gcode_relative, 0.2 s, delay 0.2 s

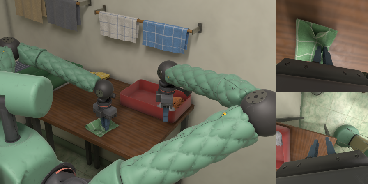R 641 -191 172, 0 0 -100, -87 -50 0, 25. L 606 111 15, 0 0 -100, -7 -100 0, 9. Camera -357 -710 903, 73 48 -48, 56 -83 2

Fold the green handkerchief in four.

T2 G91 G1 X0.0 Y0.4 Z-0.5 A0.0 B0.0 C0.0 S5.7
